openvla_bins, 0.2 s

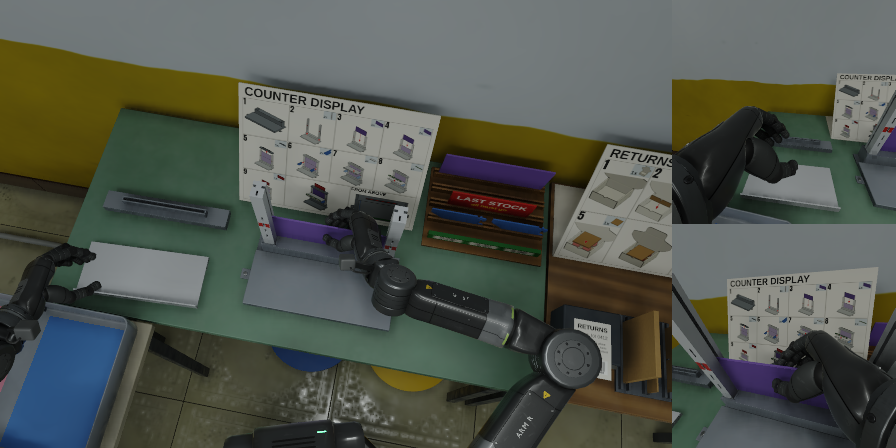R -11 12 1088, -66 -1 75, 26 -94 22, 19, tips 15 30 125, 21 64 126, 4 64 125, -12 65 122, -28 67 110. L -445 86 956, 54 -6 84, 28 95 -11, 37, tips 15 -21 125, 21 -73 125, 4 -73 125, -12 -73 122, -28 -76 109. Base. Camera 1163, 2 -37 -93

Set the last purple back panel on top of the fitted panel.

128 127 124 128 128 128 50 128 128 128 128 128 128 128 128 128 128 128 128 128 128 128 128 128 128 128 128 128 99 128 128 128 128 128 128 128 128 128 128 128 128 128 128 128 128 128 128
